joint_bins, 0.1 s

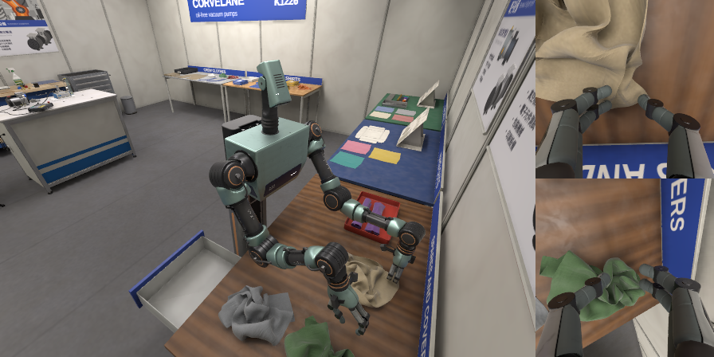R joints 21 -4 109 -4 -106 -2, 573 -217 957, 40 1 -91, 91 1 40, 40, tips 0 -29 146, 12 28 147, -12 28 146. L joints 37 -9 61 -7 -98 -80, 604 160 829, 0 0 -100, -9 100 0, 36, tips 0 27 145, 12 -26 147, -12 -26 147. Torso joints 733. Base. Camera 647 -645 1716, -58 61 -55, 73 68 -2

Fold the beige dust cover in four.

128 128 128 128 128 128 80 128 128 128 128 128 128 128 128 128 128 128 126 128 130 127 73 128 128 128 128 128 128 128 128 128 128 128 128 128
